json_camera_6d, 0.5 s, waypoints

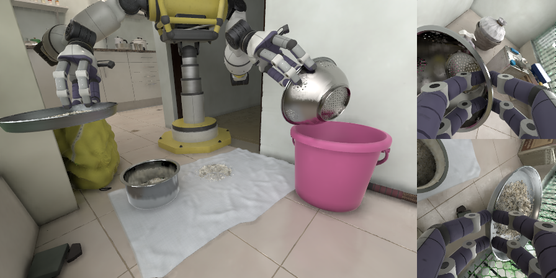R -423 -107 636, 25 89 -38, 19 -43 -88, 0, tips 30 -3 232, 29 23 231, -29 22 231, -29 -5 232. L 298 -204 609, 52 66 -54, -49 -28 -82, 0, tips 29 12 233, 29 -12 234, -29 -13 233, -29 10 233. Camera 513, -5 -94 -32
{"right": {"position": [-0.423, -0.107, 0.636], "rotation": [0.950, -0.145, 0.278, 0.194, -0.428, -0.883], "gripper": 0.000, "thumb": [0.030, -0.003, 0.232], "index": [0.029, 0.023, 0.231], "middle": [-0.029, 0.022, 0.231], "ring": [-0.029, -0.005, 0.232]}, "left": {"position": [0.298, -0.204, 0.609], "rotation": [0.699, -0.692, -0.182, -0.493, -0.282, -0.823], "gripper": 0.000, "thumb": [0.029, 0.012, 0.233], "index": [0.029, -0.012, 0.234], "middle": [-0.029, -0.013, 0.233], "ring": [-0.029, 0.010, 0.233]}}

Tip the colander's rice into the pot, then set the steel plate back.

{"right": {"position": [-0.414, -0.098, 0.657], "rotation": [0.950, -0.144, 0.278, 0.189, -0.442, -0.877], "gripper": 0.000, "thumb": [0.030, 0.004, 0.229], "index": [0.029, 0.001, 0.220], "middle": [-0.029, 0.001, 0.221], "ring": [-0.029, 0.009, 0.226]}, "left": {"position": [0.316, -0.203, 0.607], "rotation": [0.695, -0.703, -0.153, -0.461, -0.271, -0.845], "gripper": 0.000, "thumb": [0.029, -0.004, 0.225], "index": [0.029, 0.013, 0.221], "middle": [-0.029, 0.012, 0.221], "ring": [-0.028, -0.014, 0.221]}}
